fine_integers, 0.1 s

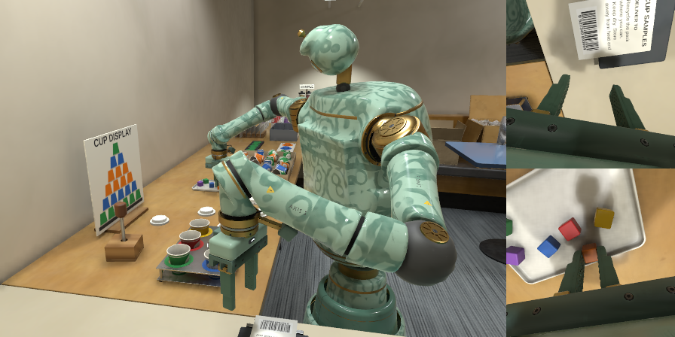R 322 -557 30, 1 0 -100, -79 61 -1, 19. L 472 336 132, 1 0 -100, 75 66 0, 57. Base. Camera 609 872 518, -28 -92 -28, -96 29 -1
32213,-55736,2972,-13828,28173,-82,1940,47205,33636,13249,12969,28557,31,5700,0,0,0

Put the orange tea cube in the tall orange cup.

32207,-55765,2977,-13880,28150,-78,1555,47212,33645,13242,12969,28556,19,5700,-3,3,4
